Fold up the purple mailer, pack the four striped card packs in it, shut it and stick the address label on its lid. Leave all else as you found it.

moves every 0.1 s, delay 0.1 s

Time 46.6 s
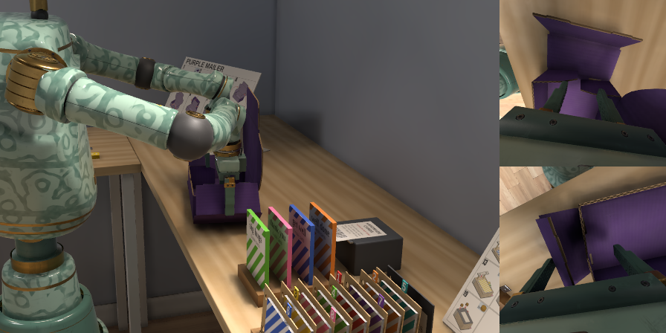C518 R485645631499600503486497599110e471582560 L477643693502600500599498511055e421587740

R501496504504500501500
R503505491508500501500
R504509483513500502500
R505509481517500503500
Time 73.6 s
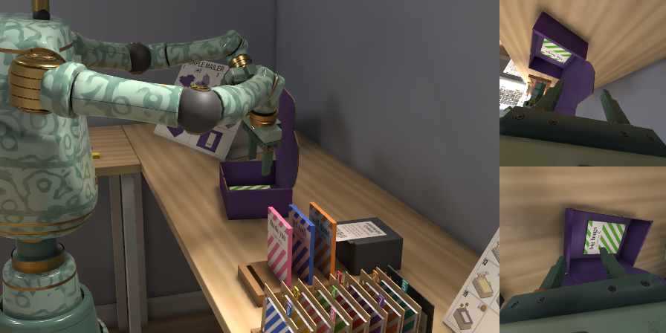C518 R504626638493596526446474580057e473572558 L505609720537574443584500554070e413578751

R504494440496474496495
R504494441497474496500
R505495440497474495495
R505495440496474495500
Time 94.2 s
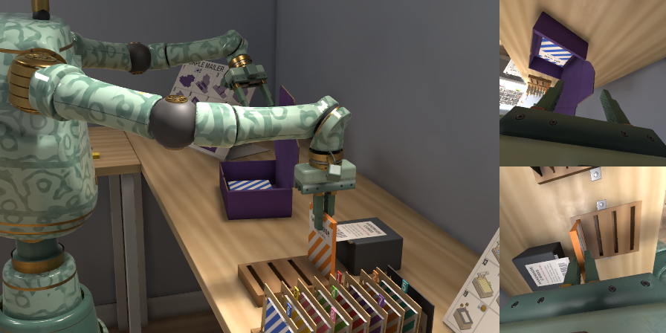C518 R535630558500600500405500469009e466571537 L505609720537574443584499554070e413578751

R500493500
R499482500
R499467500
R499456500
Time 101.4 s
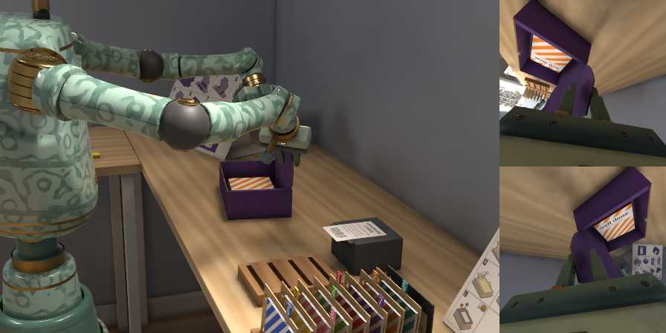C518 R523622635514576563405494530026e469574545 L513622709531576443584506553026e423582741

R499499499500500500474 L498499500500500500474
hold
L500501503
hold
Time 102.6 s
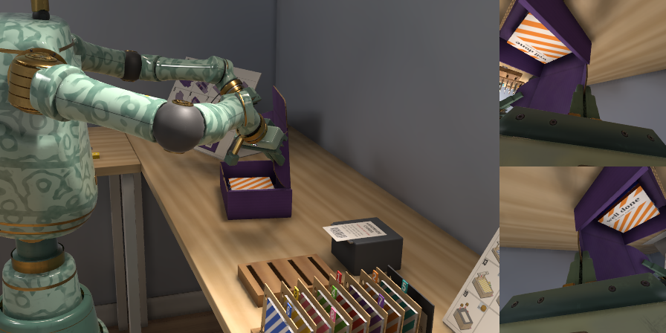C518 R515622637553569549429506570002e467576541 L507622705565569467550494586002e406584754

R489506508504528495500 L489508491497472495500
R489508509505527494500 L490509490496473493500
R490509509506527493500 L491510489495474492500
R490511509508525491500 L491512489495476489500
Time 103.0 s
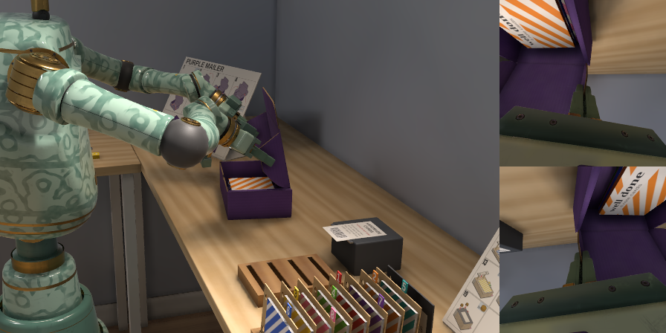C518 R510624640578557525466506594002e468589555 L502624701583556496508494599002e403595751

R490513508509521488500 L491514490495479486500
R489516505508515484500 L491516493495485482500
R489518503507509481500e485528517 L491518495497491479500
R491516502505504483500 L492516497499496482500
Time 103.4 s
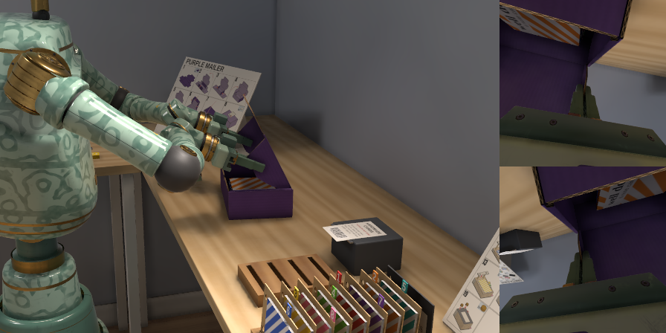C518 R506629642595530510490498599002e462604566 L498629698594529515484501599002e396613741

R493513501503501488500 L494513498500498487523
R496508500501499494500 L496508499500500494500
L498504499
hold
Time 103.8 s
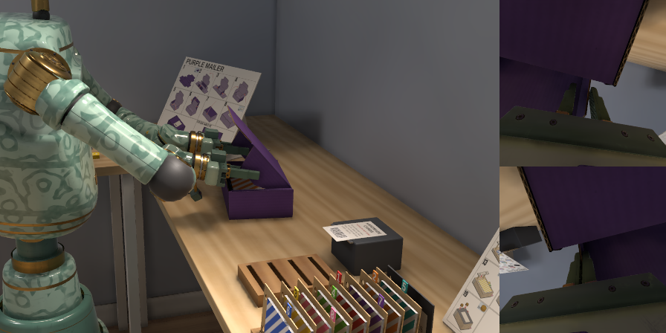C518 R504632642598516510490497599002e459608568 L496633697597516516483503599025e392617739

L498500500
L490498498
L479495497500500500507e489499506
L470491497501502502500e484495512
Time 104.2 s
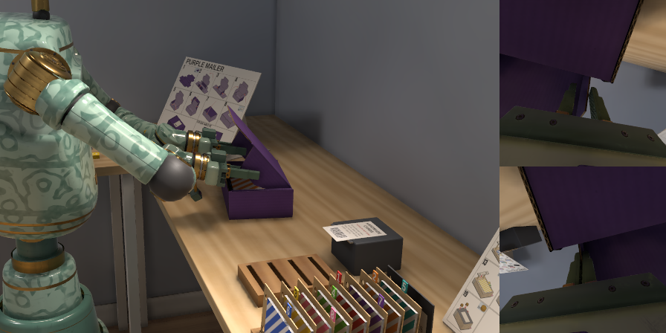C518 R504632642598516510490497599002e459608568 L492632696597517516483503599025e389617740

L469485498503505504516e484488519
L478474503508512511500e492466533
L488464508513520518510e501441543
L492461510514524521500
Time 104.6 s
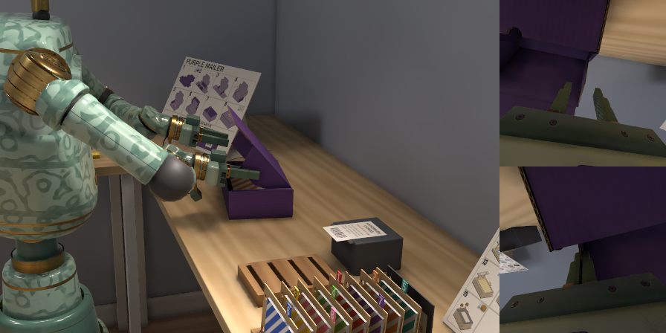C518 R504632642598516510490497599002e459608567 L482621698595532502501491600051e386603753

L493460511514524522510
L496461509515524521500
L501463505515525520510
L513468496514526516500
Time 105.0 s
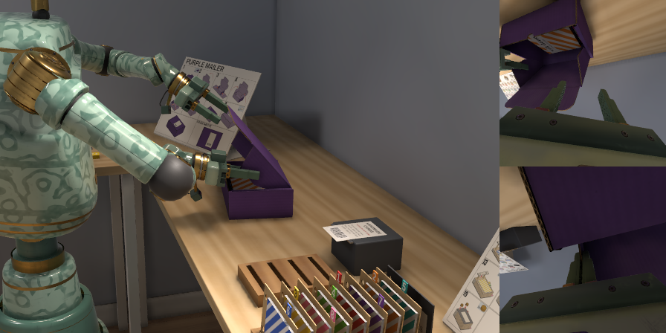C518 R504632642598516510490497599002e459608568 L481606701577561481540477589071e388577763

L525474487513527513508
L532479481513527511500
L533482479513526511509
L533482479512525510500
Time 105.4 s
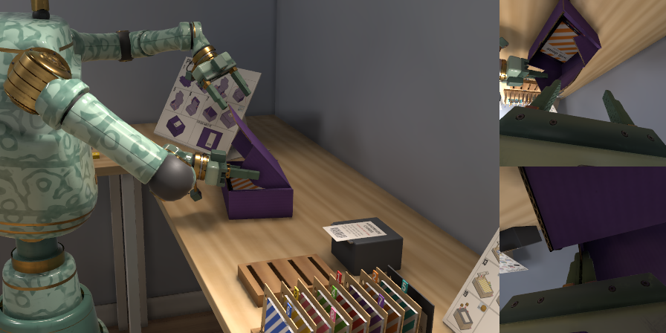C518 R504632643598517510490498600002e459608568 L493596695552579468576474559089e409568755

L533482479512525509507
L531486478512524509500
L527491476511521509500
L514501473506514507500
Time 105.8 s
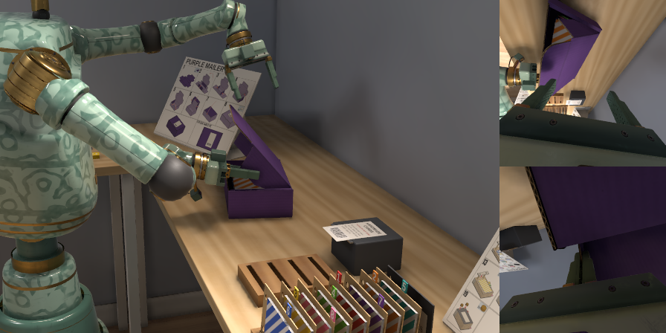C518 R504632643598516510490498600002e459608568 L506590685527591468595480523096e430559736

L500512470502505505500
L493516474500501504500
L493514478
L496509486500500501500
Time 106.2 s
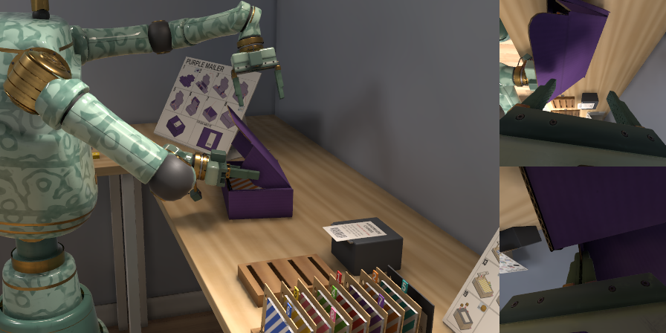C518 R504632643598516510490497599002e459608568 L505596673519593468597486517096e435560729

L499503495500500501500
hold
hold
L492507500500501501500
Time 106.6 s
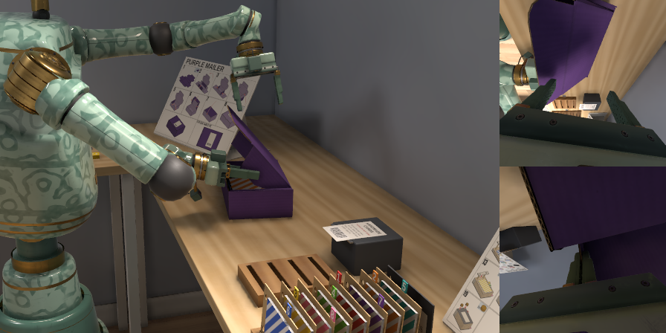C518 R504632643598516510490498599002e459608568 L505597672518593468598487517096e436560728

L486516500500501503500
L485523499499502505500
L487527498499503507500
L490532498499503509500
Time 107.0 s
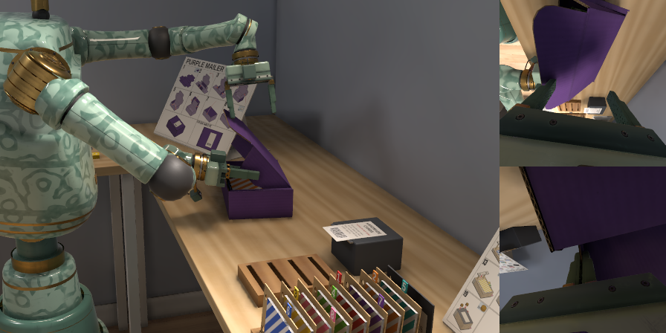C518 R504632643598515510490498599002e459608568 L499605671511593466599494515096e434565730

L494535498500503509500
L501533499500504508500
L507530500500503506471
L508523501501499497500
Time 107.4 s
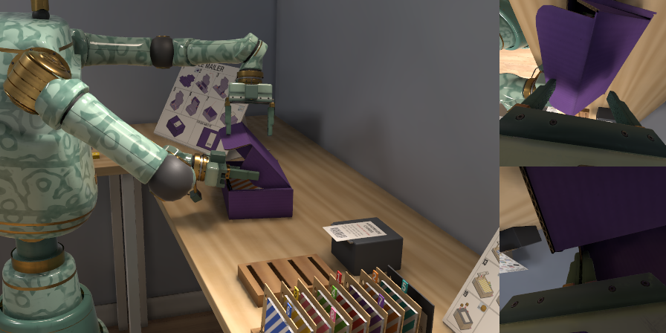C518 R504632642598516510490498599002e459608568 L499618671496593465599508510085e437571725

L507515502501496488460
L506508503501495486500
R498501501502499502517 L504504502501496488490
L501503501501498493492
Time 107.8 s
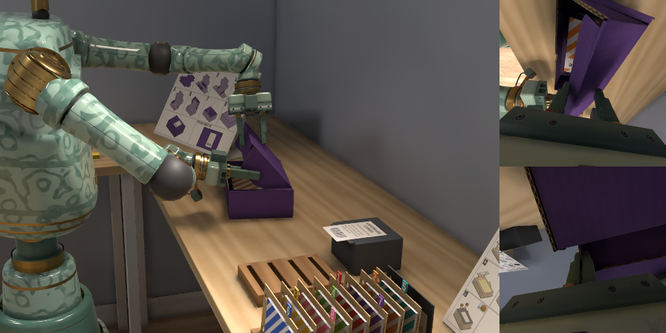C518 R504632642598517510491498600011e459608568 L501622671514593466598491516036e433575730

R497500500501499501510 L498502500501499497500
R489497499 L498502500
R478495496500500500506 L499501500500500500497
R470490488e490512489
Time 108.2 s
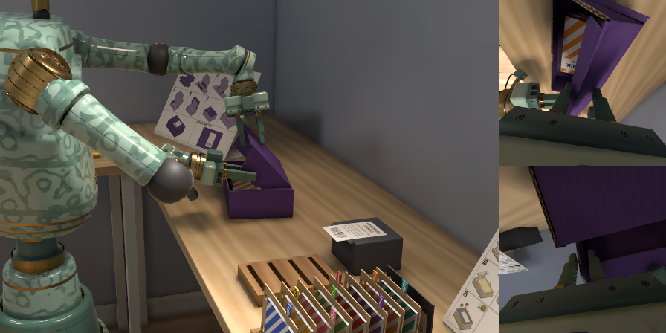C518 R499631642598518510490497599027e457610566 L500622671516593467598488516037e433575731

R471485479499500501503e492508481 L499501500500500501490
R489483472493499502500e500495475
R501489480493499501500 L499502500500499501506
R504496493497500500500
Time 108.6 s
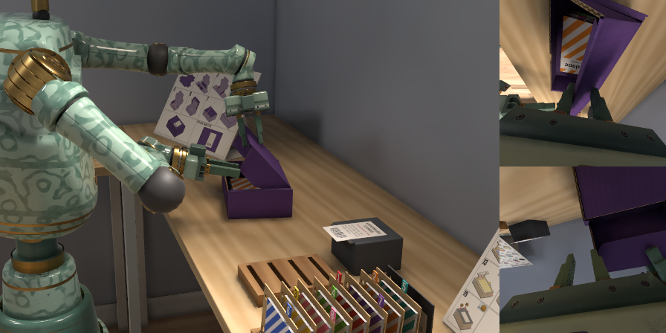C518 R492626633597520511488503599030e456610557 L500621671517593467598488516032e432575732

hold
hold
R500499500
R500500500 L500500500500500500500
hold
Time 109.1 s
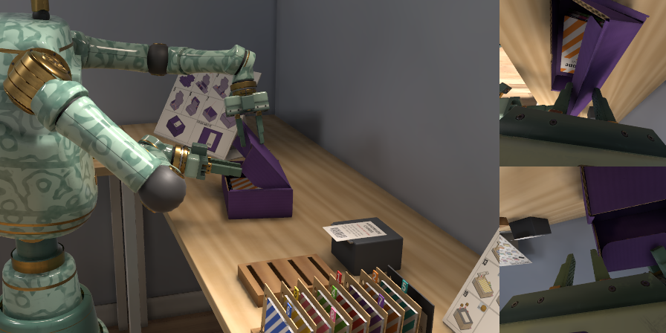C518 R493626633597520510489504599030e456610558 L500622671517593467598488517037e432575732

hold
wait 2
R508496493495499501500 L499503501501499498531
R519493485489498503500 L497506501501498495497
R530489477482497504500e517466479 L495509502502497492488
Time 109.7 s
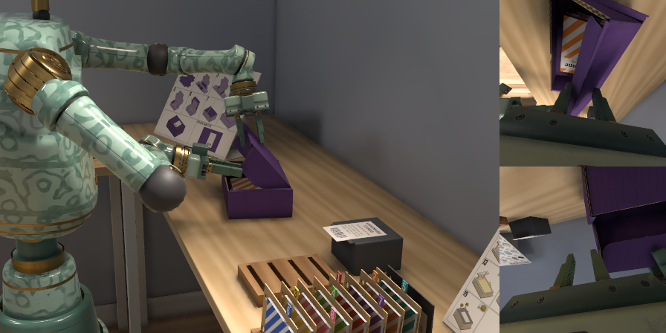C518 R496625630597522510488509599030e459606554 L500622672519593468598486517059e431576733

R538486471477497505500e519456475 L493512502502497489500
R543484467475496506500e515451473 L491517502502495485500
R545484466473496507500e510451474 L491520502502493482497
R546483464472496507500e507452479 L491521502502492481500
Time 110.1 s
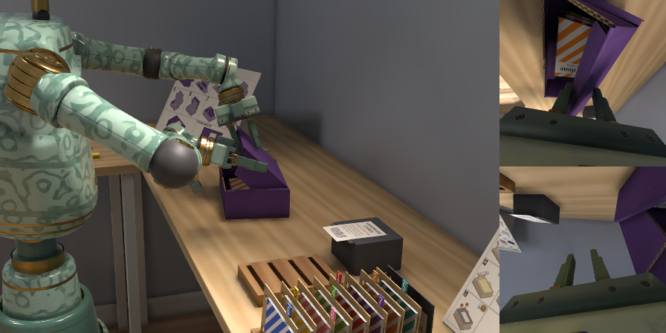C518 R513619617595532505481541589030e465586543 L497627672539588472592466522038e424582740

R545483463472497507500 L492520502502493483500
R542483461471496507500 L494517502501494487500
R536485460471495507500 L496513501500496492508
R524490460473490506500e490473476 L496509500500499501500
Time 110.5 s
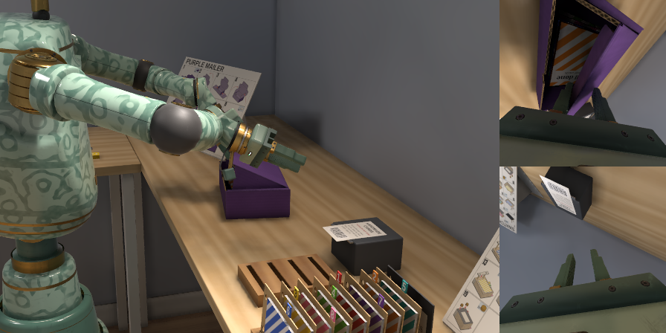C518 R532612601591541495471572563030e465570536 L495634672561576479578445528037e418591742

R512495460475484505500e482477467 L495506499499502511519
R498500460478478504500e471483457 L494503496498505519500
R486504462481474504500 L492502494498508524515
R478507462482473504500 L491504496498509526500
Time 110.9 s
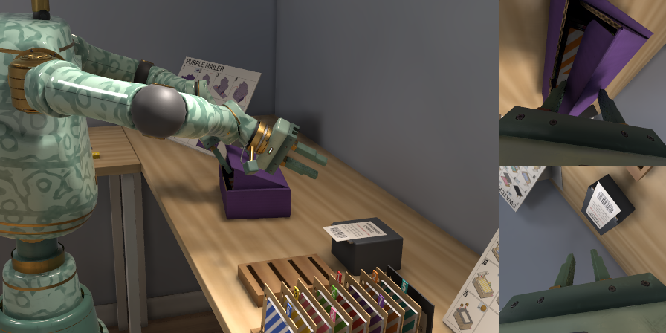C518 R535611584588547503454585525030e454562518 L492636671546585474588460525072e422586740

R474509464483474505500 L490505499497509526509
R477508471487479504500 L491506500497508523500
R484506480491485502500 L493507501498507519506
R491503490495491501500 L494510500498505514500
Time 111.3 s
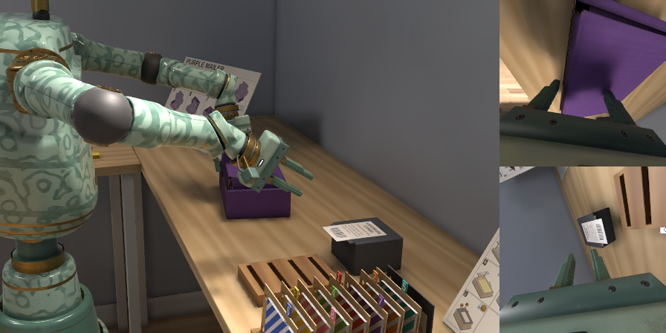C518 R525614570581555521446584489030e437561504 L489638671511594467599493514090e428582735

R497501497 L495511500499503507500
L496508500500501503500
L498505500
hold
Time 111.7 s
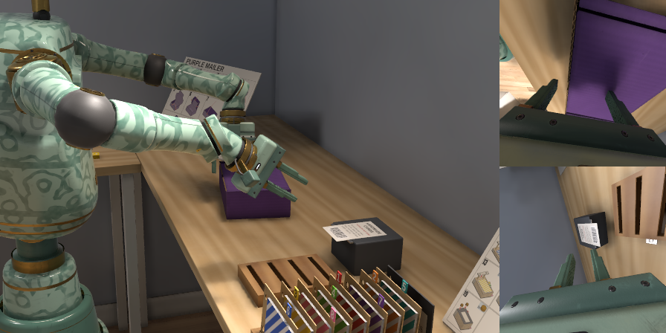C518 R523615568579556524446583484030e435561503 L487641671501594466599503510090e429583733

hold
hold
hold
R504508501500500498500 L498491500500500500493
R509518503501500496500 L500481501500499499475
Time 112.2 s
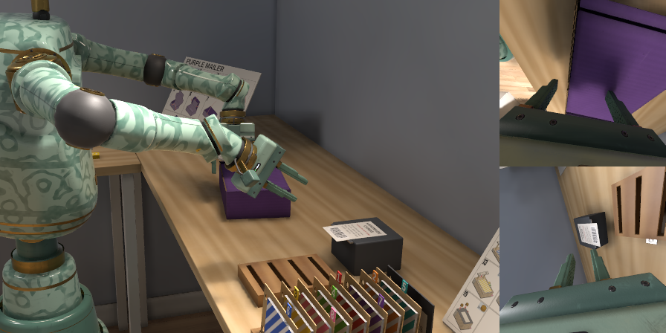C518 R524616568580555524447584484030e436562504 L487640671501594466599502510085e429582733

R512525505502500494500 L509479507500499498500
R513530505502500492500 L517483514500500498477
R514533506503500491500 L524489519500500499500
R514534506503500491500e518522516 L529494522500500500477
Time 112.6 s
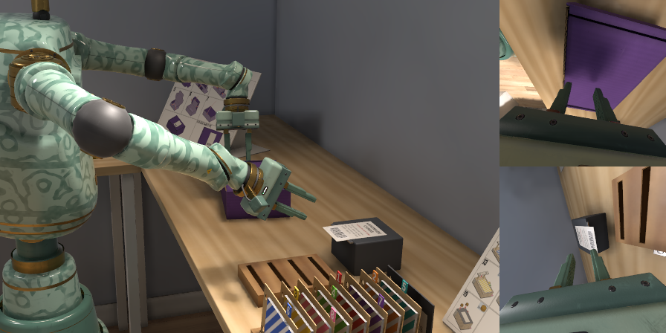C518 R530629570586545526457589487030e443569509 L494632676504594466599500511042e430579733

R513530506503500492500 L531497523
R514523506502500493496 L530496523501499499489
R515515505501501495500 L526496521
R516508505501501497496 L521496517
